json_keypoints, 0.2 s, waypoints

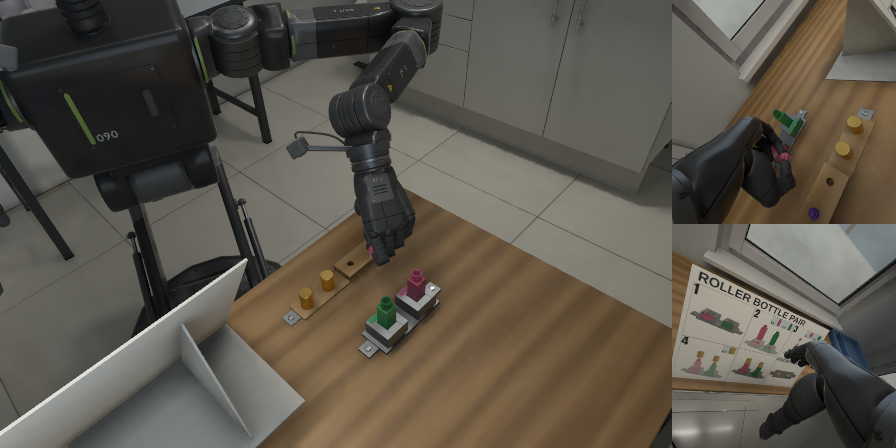R 453 -138 283, 0 0 -100, 100 0 0, 96, tips 15 -12 123, 21 106 124, 4 106 125, -13 107 122, -28 104 102. L 456 313 72, 0 0 -100, -99 11 0, 2, tips 18 -34 106, 18 -58 107, 7 -44 67, -10 -41 59, -21 -40 53. Base. Camera 944 115 641, -70 20 -69, 35 93 -9
{"right": {"points": [453.1, -137.6, 403.2, 394.9, -137.7, 283.3, 510.9, -137.8, 283.1], "thumb": [15.0, -12.0, 123.1], "index": [21.1, 105.6, 124.2], "middle": [4.0, 106.3, 125.3], "ring": [-12.5, 106.7, 121.6], "little": [-28.1, 104.4, 102.2]}, "left": {"points": [455.2, 313.5, 191.6, 444.6, 314.6, 71.6, 466.5, 312.2, 71.6], "thumb": [18.2, -34.0, 105.6], "index": [18.3, -58.3, 107.4], "middle": [6.7, -43.7, 66.9], "ring": [-9.6, -40.5, 58.7], "little": [-21.1, -39.8, 53.3]}, "base": [0.0, 0.0, 0.000]}

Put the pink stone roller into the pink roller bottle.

{"right": {"points": [453.0, -137.8, 403.0, 394.8, -137.8, 283.1, 510.8, -137.9, 282.9]}, "left": {"points": [498.8, 338.6, 209.7, 488.6, 339.2, 89.7, 508.4, 337.0, 89.6], "thumb": [17.7, -36.5, 105.2], "index": [18.8, -55.2, 106.1], "middle": [6.6, -44.7, 65.4], "ring": [-9.7, -41.6, 58.2], "little": [-20.8, -40.4, 52.6]}, "base": [0.0, -0.2, 0.000]}
